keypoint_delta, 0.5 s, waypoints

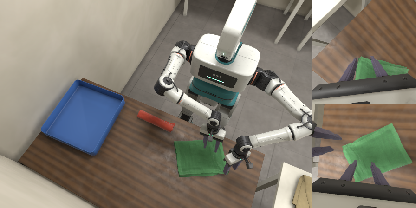R 290 1273 410, 8 96 -28, -86 20 46, 54. L 383 1275 285, -4 97 -25, -90 -14 -42, 54. Base. Camera 1371, -2 87 48, 100 2 0

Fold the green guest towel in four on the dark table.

R595517553492521561472490485 L499518517501514546516495492 B500500500
